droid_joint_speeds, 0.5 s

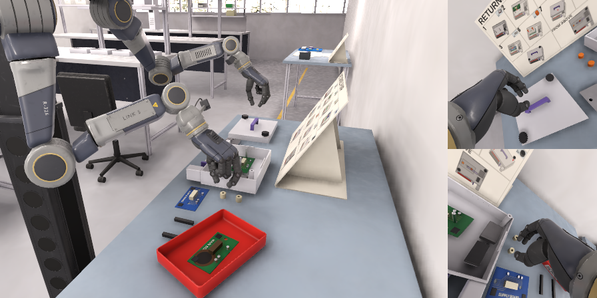R joints 42 9 -71 104 -21 -80 49, 461 -131 57, 4 -2 -100, 94 -34 5, 23, tips 15 28 125, 24 66 125, 7 66 126, -10 40 66, -22 39 59. L joints 61 46 -57 81 50 -71 -17, 557 356 127, 0 0 -100, -97 26 0, 16, tips 15 -32 124, 24 -62 126, 6 -62 125, -10 -40 66, -21 -39 60. Torso joints 681. Base. Camera 504 -794 447, -6 91 -42, 100 7 1

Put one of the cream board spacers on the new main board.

[0.05, -0.09, -0.01, -0.07, -0.07, 0.12, -0.02, 0.76, 0.000, 0.000, 0.000, 0.000, 0.000, 0.000, 0.000, 0.000, 0.000, 0.000, 0.000, 0.000, 0.000, 0.000, 0.000, 0.00, 0.00, 0.00, 0.00, 0.00, 0.00, 0.00, 0.84, 0.000, 0.000, 0.000, 0.000, 0.000, 0.000, 0.000, 0.000, 0.000, 0.000, 0.000, 0.000, 0.000, 0.000, 0.000, 0.000, 0.000, 0.000, 0.000]
